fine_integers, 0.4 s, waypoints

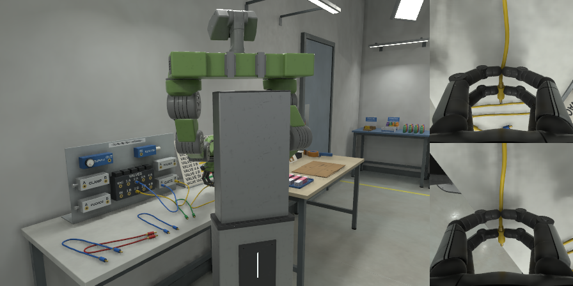R 413 -103 33, 0 0 -100, 99 15 0, 0, tips 18 -8 131, 18 7 131, -18 10 129, -18 -12 129. L 563 -13 55, -1 0 -100, 80 60 -1, 0, tips 19 8 130, 18 -7 131, -18 -11 129, -18 11 129. Base. Camera -1046 356 578, 96 -23 -16, -24 -97 -2
41274,-10288,3297,-20464,-23792,-39,0,1838,-813,13100,1842,723,13109,-1842,1038,12921,-1842,-1176,12923,56276,-1326,5503,-14007,-27980,26,0,1852,771,12976,1842,-693,13094,-1842,-1114,12904,-1842,1087,12892,0,0,0

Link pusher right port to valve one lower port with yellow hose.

41223,-13740,6568,-14951,-27676,84,0,1835,1295,11330,1842,-2422,10267,-1842,-1845,10542,-1842,1789,10552,57914,-501,8239,-8130,-30338,-44,98,1837,-1185,11364,1842,2382,10292,-1842,1790,10618,-1842,-1710,10633,-12,-11,-5
